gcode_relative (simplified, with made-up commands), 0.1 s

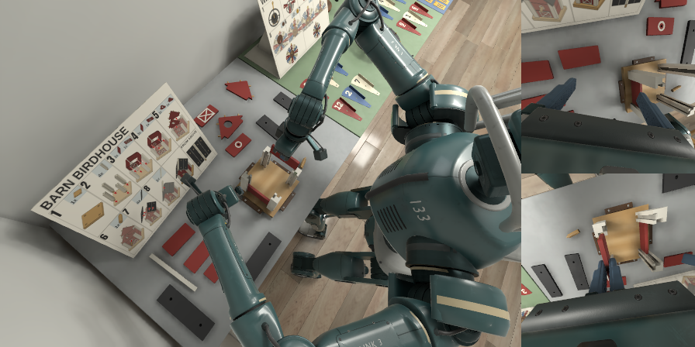R 377 -97 172, 1 1 -100, 41 91 1, 7. L 524 74 123, -2 -34 -94, -71 -66 25, 110. Base. Camera 443 249 819, -1 -38 -92, -97 -21 10

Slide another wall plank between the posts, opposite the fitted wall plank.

T1 G91 G1 X0.2 Y-0.1 Z-0.4 A0.0 B0.0 C0.0 S0.0
T2 G91 G1 X10.1 Y0.7 Z-7.6 A3.0 B0.7 C2.9 S109.6
